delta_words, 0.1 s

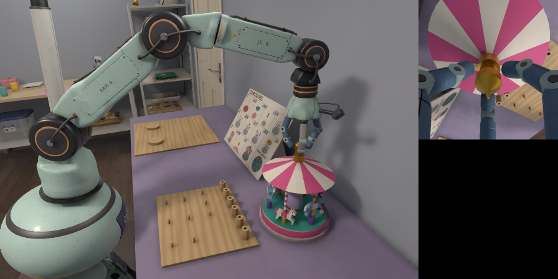R 240 354 687, 0 100 0, -96 0 -27, 36, tips 0 -26 147, 22 13 146, -23 13 147. Base. Camera 616, -2 42 91, 100 5 0

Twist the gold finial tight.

R up 2 near 1 ccw 21 open 1t500500500i500500500m500500500
